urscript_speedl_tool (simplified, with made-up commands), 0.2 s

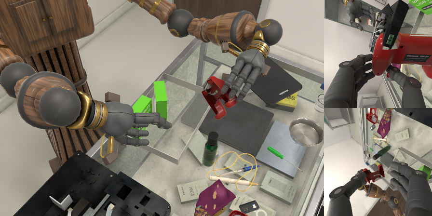R -22 618 439, 73 64 24, -68 70 20, 58, tips 0 -38 145, 23 36 146, 0 37 147, -23 37 147. L 183 649 571, -53 26 -81, -4 94 33, 27, tips 0 26 144, 23 -19 147, 0 -19 147, -23 -12 145. Camera 868, 0 78 63, 100 0 0

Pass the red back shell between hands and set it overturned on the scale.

right: speedl(in_tool([0.000, 0.000, 0.000, 0.00, 0.00, 0.00]), a=5)
right: rq_move(137)
right: set_thumb([0.000, 0.000, 0.000])
right: set_index([0.000, 0.000, 0.000])
right: set_middle([0.000, 0.000, 0.000])
right: set_ring([0.000, 0.000, 0.000])
left: speedl(in_tool([-0.036, 0.130, -0.156, -0.77, -0.40, 0.78]), a=5)
left: rq_move(230)
left: set_thumb([0.000, 0.000, 0.000])
left: set_index([0.000, 0.000, 0.000])
left: set_middle([0.000, 0.000, 0.000])
left: set_ring([0.000, 0.000, 0.000])
